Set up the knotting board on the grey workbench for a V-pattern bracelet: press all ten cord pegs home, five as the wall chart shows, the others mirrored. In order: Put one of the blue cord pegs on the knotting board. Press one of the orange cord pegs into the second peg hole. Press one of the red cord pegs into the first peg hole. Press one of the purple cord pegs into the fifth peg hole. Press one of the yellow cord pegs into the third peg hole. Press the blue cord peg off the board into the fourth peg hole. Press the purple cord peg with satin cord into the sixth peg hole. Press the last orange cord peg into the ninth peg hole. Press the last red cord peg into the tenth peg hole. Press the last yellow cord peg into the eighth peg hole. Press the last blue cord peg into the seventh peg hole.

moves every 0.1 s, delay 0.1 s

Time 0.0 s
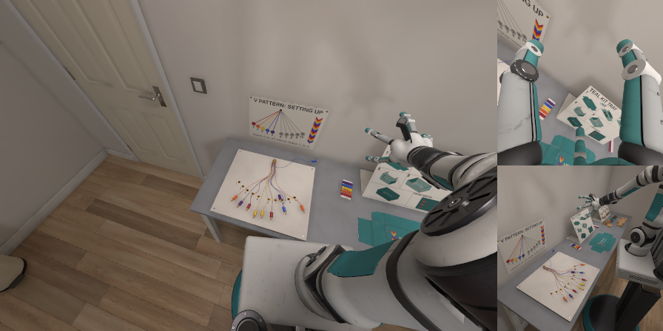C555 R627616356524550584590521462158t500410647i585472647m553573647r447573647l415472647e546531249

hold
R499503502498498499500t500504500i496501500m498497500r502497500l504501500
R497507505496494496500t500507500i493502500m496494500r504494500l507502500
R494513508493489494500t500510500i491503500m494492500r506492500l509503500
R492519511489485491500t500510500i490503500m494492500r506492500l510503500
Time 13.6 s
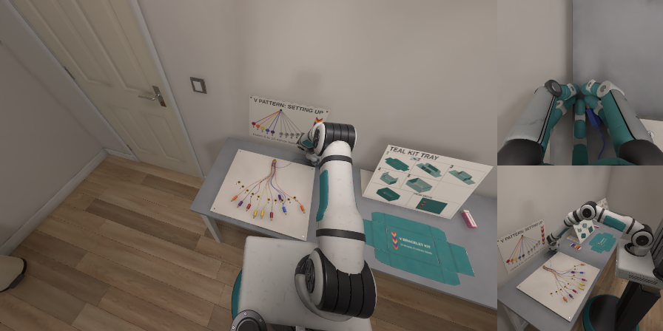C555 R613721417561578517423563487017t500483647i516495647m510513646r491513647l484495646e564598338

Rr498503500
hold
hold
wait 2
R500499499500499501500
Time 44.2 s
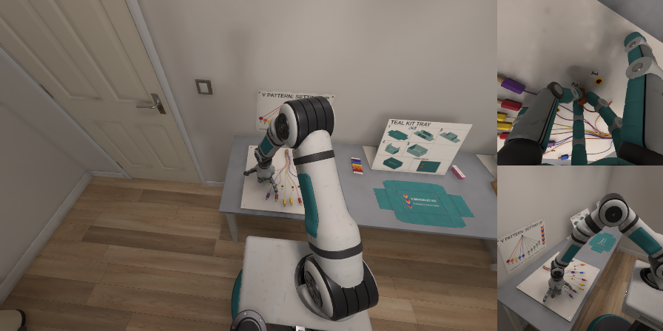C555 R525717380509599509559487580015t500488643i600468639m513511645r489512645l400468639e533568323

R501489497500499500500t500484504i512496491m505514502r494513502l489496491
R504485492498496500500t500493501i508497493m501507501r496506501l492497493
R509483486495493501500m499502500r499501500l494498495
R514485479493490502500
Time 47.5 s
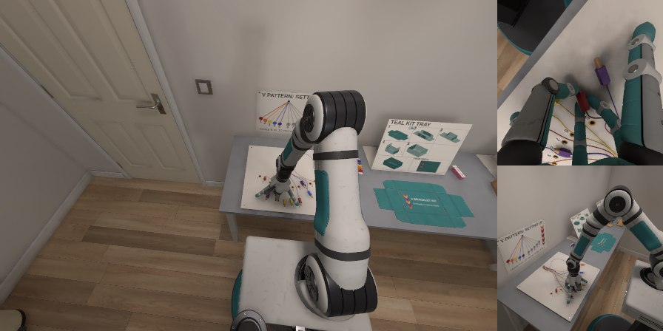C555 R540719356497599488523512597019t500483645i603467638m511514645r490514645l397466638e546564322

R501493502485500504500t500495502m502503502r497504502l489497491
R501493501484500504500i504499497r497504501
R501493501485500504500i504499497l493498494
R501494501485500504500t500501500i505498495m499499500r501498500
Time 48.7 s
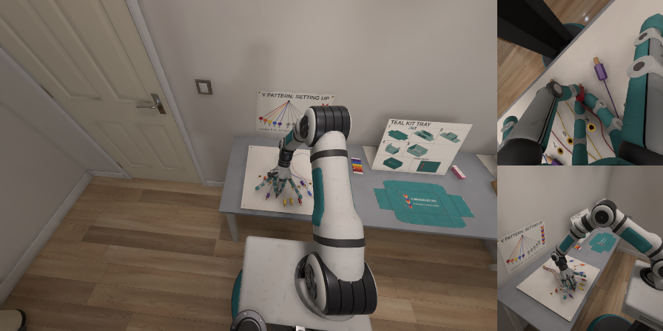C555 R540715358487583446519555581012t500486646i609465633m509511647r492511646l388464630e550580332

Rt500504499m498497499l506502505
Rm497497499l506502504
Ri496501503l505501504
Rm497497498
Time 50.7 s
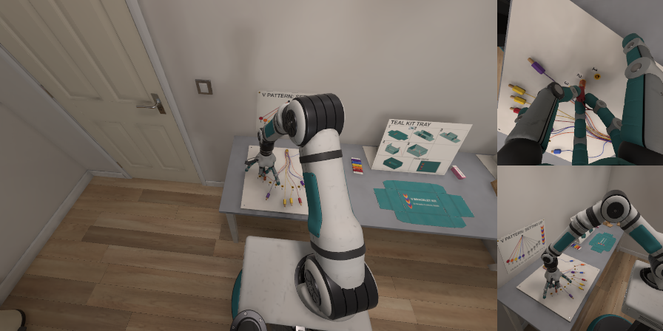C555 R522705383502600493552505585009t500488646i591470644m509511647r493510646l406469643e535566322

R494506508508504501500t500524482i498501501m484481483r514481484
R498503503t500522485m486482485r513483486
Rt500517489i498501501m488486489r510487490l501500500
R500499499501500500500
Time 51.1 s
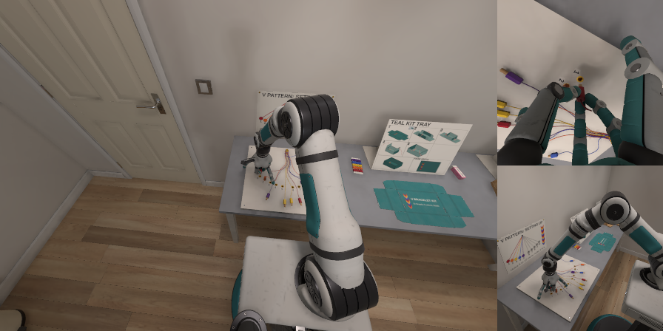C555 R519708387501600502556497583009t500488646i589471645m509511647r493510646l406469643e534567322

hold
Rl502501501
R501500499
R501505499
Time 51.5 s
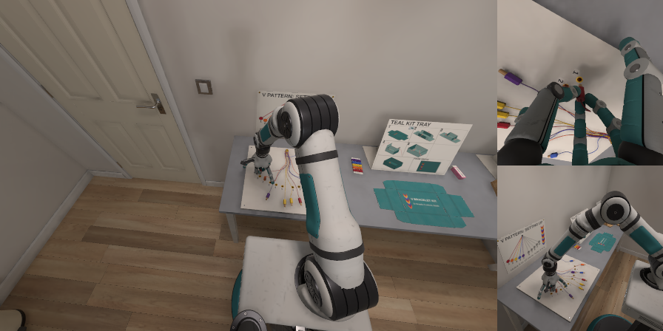C555 R519708387501600503556497583009t500488646i588471645m508511647r493510646l408470644e534566322

R500511498
R500512498499500500500
R501509499
R501506499
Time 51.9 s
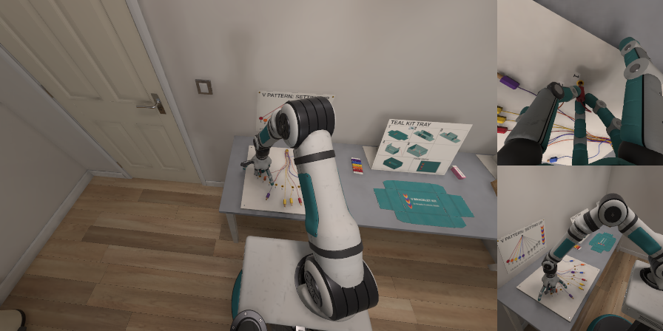C555 R518712387501600502556497583009t500488646i588471645m508511647r493510646l409470644e533570324

R501506498
R501506498
R501506498t500518488i501500500m488485488r511486488l501500500
R501508498t500520487m486483487r513484487
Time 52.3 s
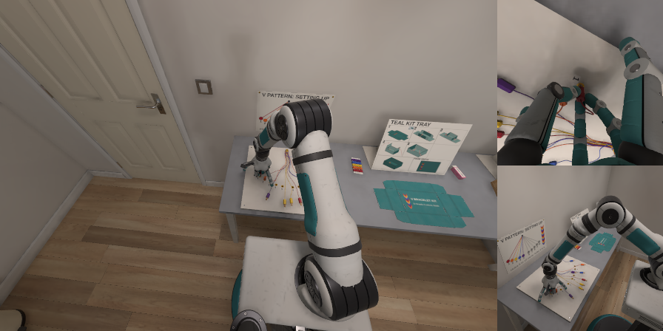C555 R518715387501600502556497583009t500488646i588471645m508511647r493510646l409470644e533571325

R501508498t500523484m485482485r514482485l502500500
R501508497t500524483m484481484r514482485
R501508497
hold
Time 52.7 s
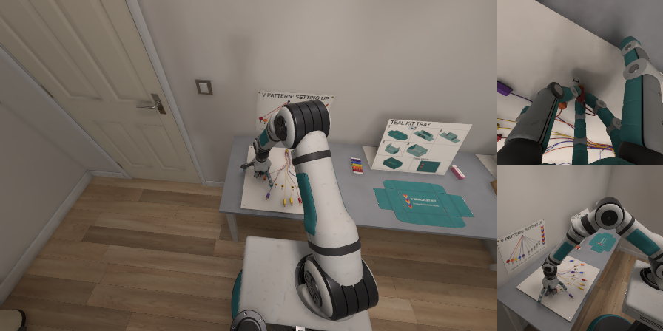C555 R518717387501600503556497583009t500489646i589471645m508511646r493509646l411471645e533573326

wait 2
Rt500520486m486483486r512484487
R501502497t500509495m494493495r505493495
R501501497t500499500m500500501r500500501
R501499498m500501500r500501500
R501495498t500499500
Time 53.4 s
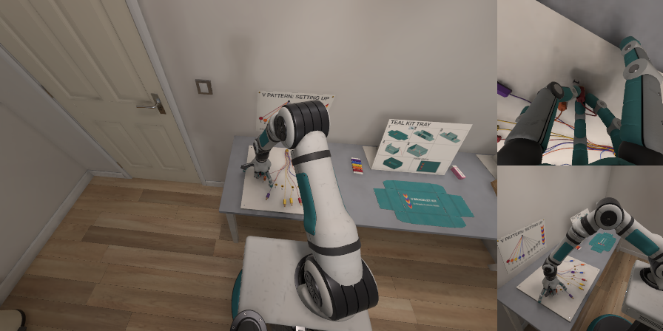C555 R518717387501600502556497583013t500487646i589471645m510513648r492511647l411471645e533572326

R501490496t500499500m500500499r500501499
R504484487499498501500t500498500i502499499m501500499r499502499l498500499
R507480476497496502500t500494500i507498497m503503498r496505499l493498497
R512484464495494502500t500490500i513496492m504505497r494508500l485495492
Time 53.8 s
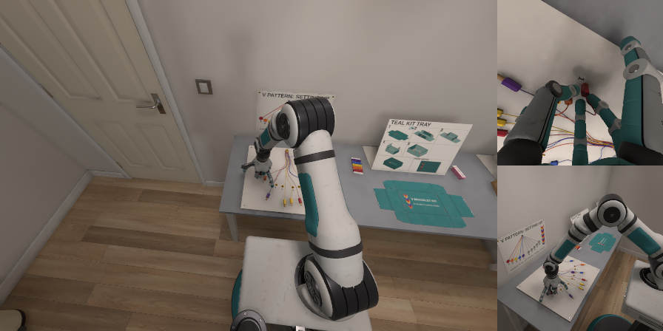C555 R520710379499600500553501585020t500483646i593470643m512516647r491514645l407470643e535566322

R515492455495493502500t500489500i516495490m505508497r493509501l486496492
R515499451495493502500i515495489m504506500l487496491
R515503453495493502500i511496491l490497492
R512505463496495502500l492497493
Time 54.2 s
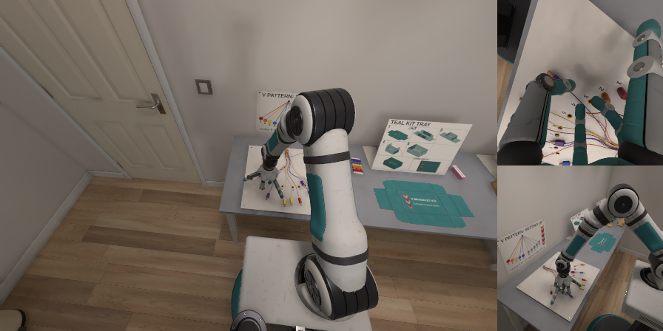C555 R526710362497600493544507589037t500474646i608465633m516522646r485521646l393465634e538559316

R508505475497496502500i504499496r499501500
R505504486i502499498l497499497
hold
hold
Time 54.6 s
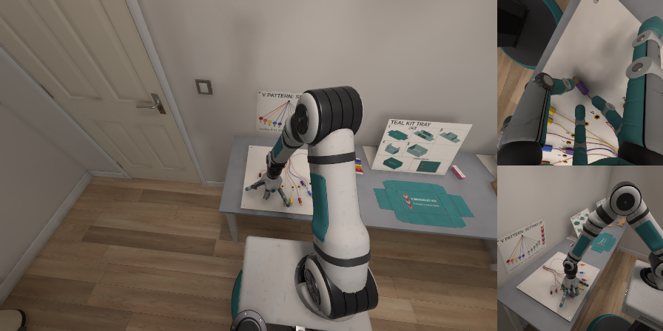C555 R528712355496599490541510591038t500474646i608465634m516523646r484522647l388463629e539558316

hold
R501506500i504499496
R501513500
R501514500
R500511499
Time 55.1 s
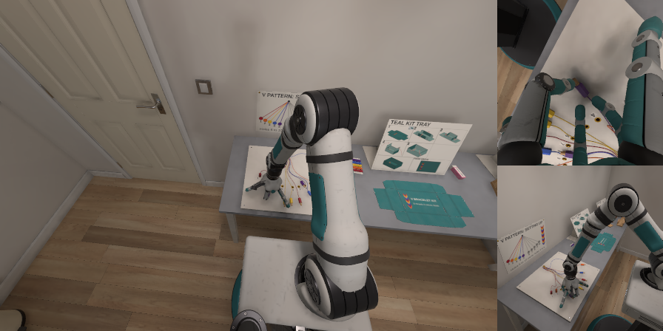C555 R528716355496599490541511591038t500474646i608465634m516523646r484522647l388463629e539562319

R500508499
R501505499t500501500i505498495r501499500
R501502498t500504500m497497500r503496500
R500500497m495494500
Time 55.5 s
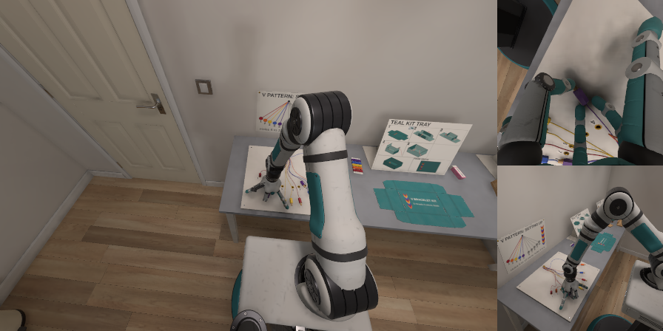C555 R528719355496599490541510591038t500474646i608465633m516522646r485522646l387463629e538563320

R499499496t500504500m498497500r503496500
Rt500504500m498496500r503496500
R500500497t500502500m499498500r501499500
Rt500502499i503499497m498498499r501498499l502501502
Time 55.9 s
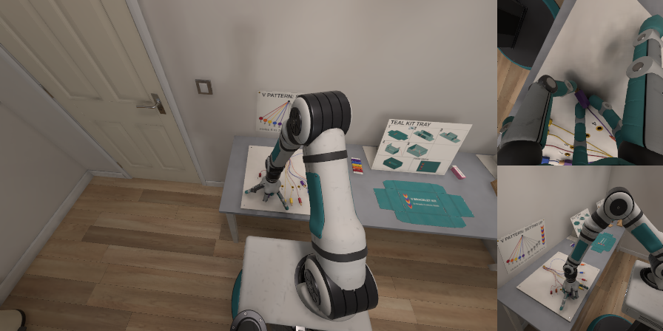C555 R527719354496599490541511591028t500478646i609464633m514518646r488517647l387463629e538563320

R502499502t500502498i500501500m498498498r501498498l504502504
R505499508t500503498i498501502m497497498r502496498l506502505
R507499513t500503499i497501502r502497499l506502505
R508498514499501501500i498500501l506502505
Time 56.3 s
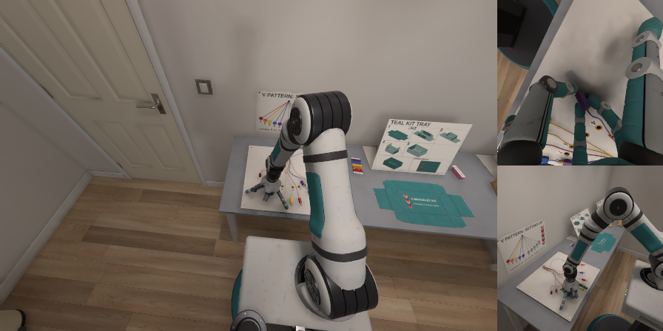C555 R529719356496599490541511591022t500481645i606466635m511516645r489515645l392465633e539564321

R506496511494501503500m499499500l506502504
R504494506489500505500t500500501i496501503m500500501r500501500l506502504
R502493502486500506500t500499501m501501501r499502500l503501502
R501492501486500507500t500498501i498501501r499503501l499500500
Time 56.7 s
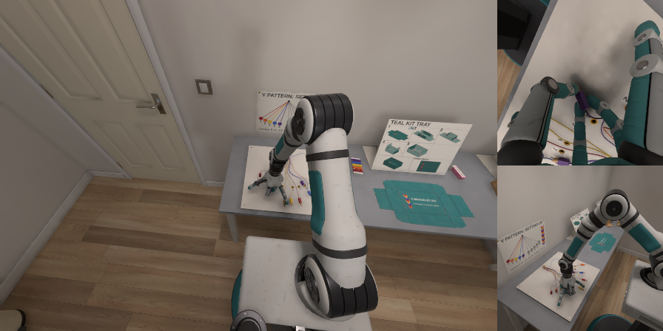C555 R530717360491597479541523588020t500482645i603466637m511515645r490514645l399467638e543568325

R501493500486500507500t500496501i510497492m502503501r498504501l491497493
R502494501486500507500t500500501m500500501r500501501l489496491
R502496502485500507500t500504501m498497501r502497501
R503497503486500506500t500509500m495493500r505493500
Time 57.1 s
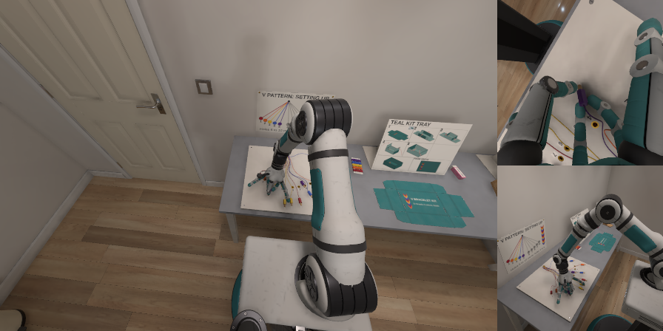C555 R530714360481589459537545581025t500480646i611464631m512517646r488517646l391465632e547576330

R503499503492500504500t500505500m497496500r503496500
R502501502t500505500i501500499m497495500r503495500
R502502501t500501499m499499499r501499499
R502501501500500500500t500504497i498501502m498497497r502497497l503501503
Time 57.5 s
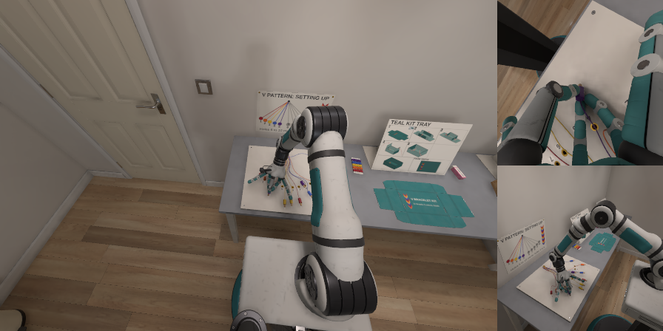C555 R531715361477583450535555576013t500486647i612464630m509512647r491512647l388463629e548580332

Rt500506497i496501504m496495497r503495497l505502505
Ri495501504l506502505
Ri495501504l506502505
Ri496501503m497496498r503496498l506502505
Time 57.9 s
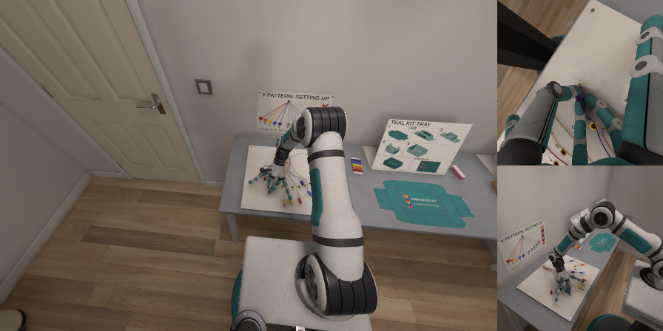C555 R531715362477583450535555576011t500487647i607465634m508511647r491511647l393465634e548581332

Ri496502503l506502505
hold
Ri496501503l502501501
Ri496501503
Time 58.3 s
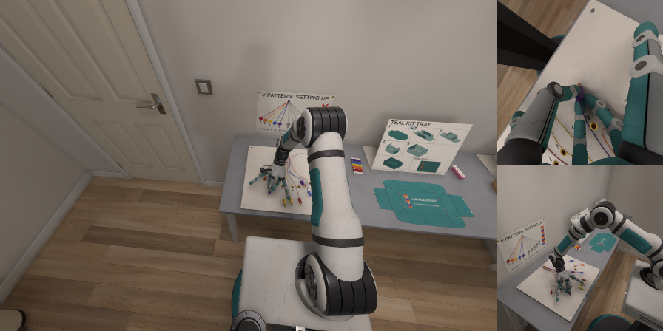C555 R531715362477583450535555576011t500487647i603467637m508511647r491511647l399467639e548581332

R502495499503499499500t500512493i497501502m494491494r507491494
R504488500506498496500t500520487m489485489r512485489l502501501
R508483502510497494500t500526482i498501501m486481484r515480484l506502503
R512483504514496493500i496501502l507502504
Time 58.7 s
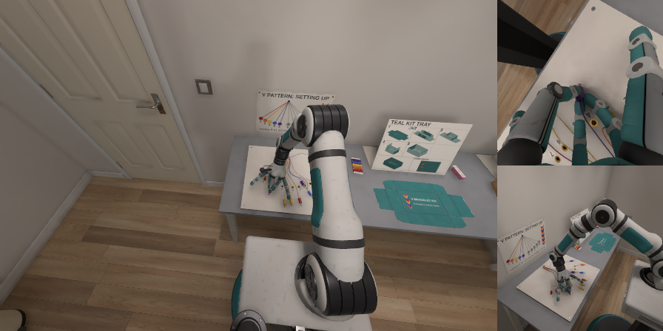C555 R532712362481587455535549580009t500488646i600468640m508510646r492511646l400468639e547574329

R515486506516495493500i495502503l507502504
R517489507516495493500i494502503l505501503
R518493507516495493500i494502503l505501503
R518495506517494494500
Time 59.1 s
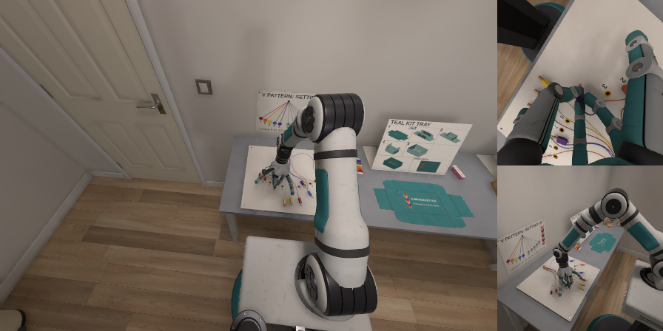C555 R539707366493597475533525591009t500489646i594470643m508509646r492511646l407470643e547563321

R518497506517493495500i496501502l503501501
R519500506517493496500
R516502504514494497500
R511502501511496498500
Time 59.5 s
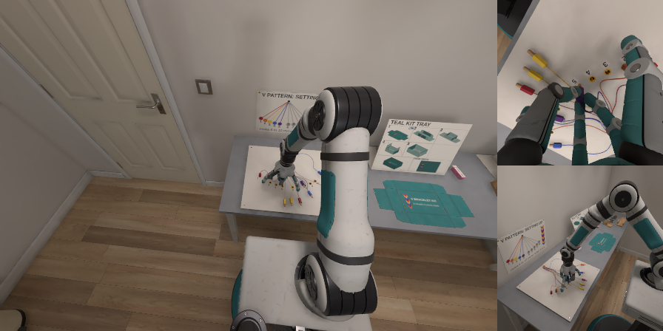C555 R547707370501600500525500597009t500489646i590471645m508509646r492511646l411471645e549557316

R506501500507497499500
hold
R501499499
hold
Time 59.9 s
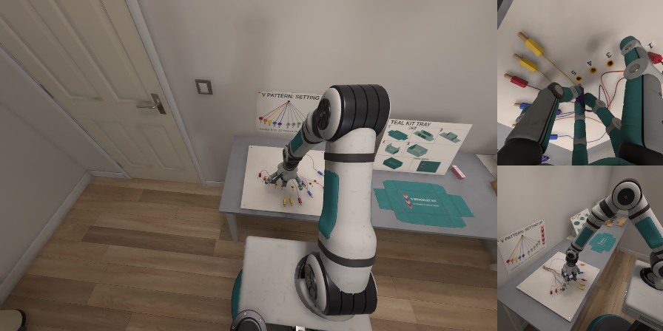C555 R549707371502600508521492597009t500489646i589471645m508509646r492511646l411471645e549556315

hold
R501503499499500499500
R500510499497501498500
R500513499
R500511500499500499500
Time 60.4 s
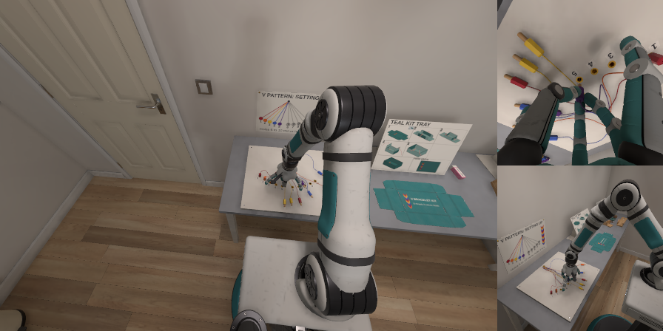C555 R549710371504600505522494597009t500489646i589471645m508509646r492511646l411471645e548559318

R501508499
R501506498
R501505498
R501506498
